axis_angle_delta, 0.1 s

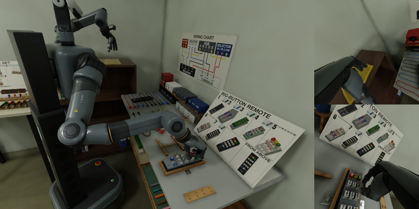R 259 -674 65, 5 -3 -100, 73 -68 6, 2, tips 17 33 124, 24 58 125, 6 44 73, -13 40 65. L 428 216 411, 0 0 -100, -82 -57 0, 96, tips 17 13 122, 29 -106 123, 6 -107 125, -18 -107 121. Camera -232 -870 555, 67 59 -44, 68 -73 6

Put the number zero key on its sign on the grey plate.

right position: -3.7 3.3 -0.1; rotation: 0.55 0.65 -0.52 1.4; gripper: 0.0; thumb: 0.0 0.2 0.0; index: 0.0 -0.3 -0.1; middle: 0.0 0.0 0.0; ring: 0.0 0.0 0.0
left position: 0.0 0.0 0.0; rotation: -0.63 -0.78 0.03 0.1
